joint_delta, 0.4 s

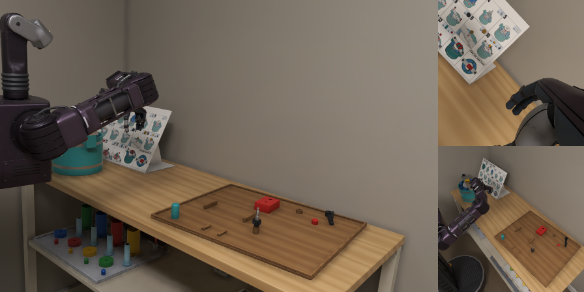R joints 111 -4 -96 80 77 -71 71, 507 188 239, 0 1 -100, 95 32 1, 50, tips 13 8 104, 20 71 105, 6 71 105, -8 34 56, -18 33 50. Torso joints 625. Base. Camera -267 -1178 547, 65 73 -22, 76 -65 7

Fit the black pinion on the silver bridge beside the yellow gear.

R500496500496500499499501t500500500i500501500m500500500r500500499l500500500 B510451499
